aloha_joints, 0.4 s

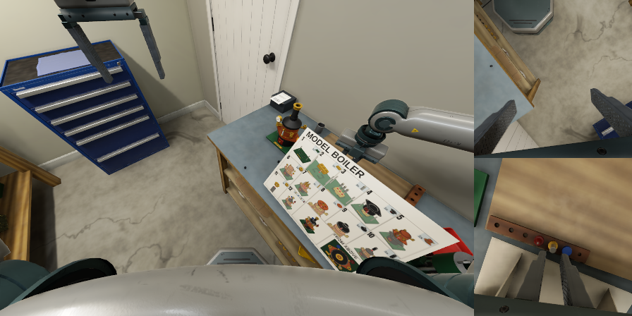R joints 90 73 -102 122 -97 79 92, 467 -407 121, 0 0 -100, -67 -74 0, 25. L joints 128 45 -107 98 -62 97 -119, 567 275 443, 0 0 -100, -16 99 0, 128. Torso joints 738. Base. Camera 128 -1 654, 59 0 -80, 0 -100 0
[2.238, 0.777, -1.869, 1.718, -1.087, 1.689, -2.085, 1.00, 1.567, 1.270, -1.784, 2.135, -1.689, 1.387, 1.609, 0.19, 0.738, 0.000, 0.000, 0.000]

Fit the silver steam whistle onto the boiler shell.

[2.239, 0.778, -1.868, 1.720, -1.087, 1.689, -2.084, 1.00, 1.513, 1.262, -1.801, 2.121, -1.740, 1.335, 1.615, 0.19, 0.738, 0.000, 0.000, 0.000]
